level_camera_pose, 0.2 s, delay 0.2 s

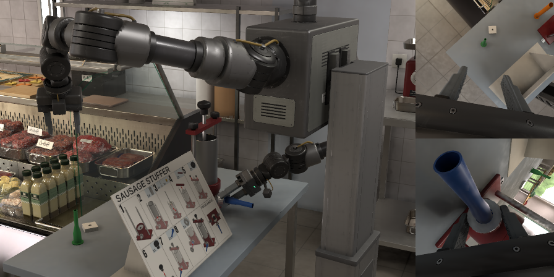R 60 787 1858, -83 55 -11, -35 -66 -67, 54. L -387 429 1493, -5 93 37, 99 0 14, 60. Base. Camera 842, 0 29 96, 100 0 0
R515697714417555489465434433054 L403607623495593537599500514060 B500500500

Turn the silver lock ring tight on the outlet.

R515697715414547482470424443069
